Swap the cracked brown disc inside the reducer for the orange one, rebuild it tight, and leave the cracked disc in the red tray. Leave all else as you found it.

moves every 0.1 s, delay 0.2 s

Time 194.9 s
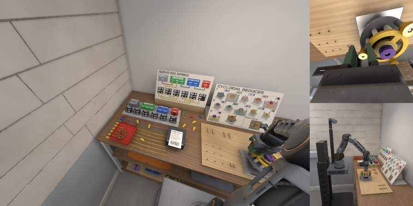C542 R635644311501600500595499469027e578547267 E518542

R510500516
R512500531
R507500526
R499500509
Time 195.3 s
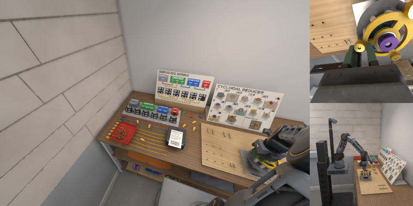C542 R635644309500600500595500469028e580548268 E518542

R491500485
R489500470
R493500474
R502500491
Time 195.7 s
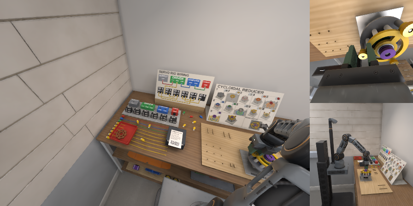C542 R635645311501600500595499469027e579547268 E518542

R510500515
R512500531
R508500526
R499501509
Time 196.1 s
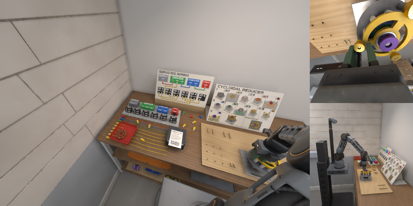C542 R635645309500600500595500469028e580548268 E518542

R491500485
R489500470
R494500475
R501500491
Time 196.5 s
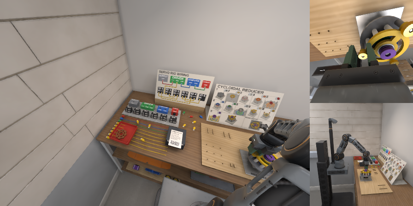C542 R635645311501600500595499469027e579547268 E518542

R505500507
R505500516
R503500513
R502500506
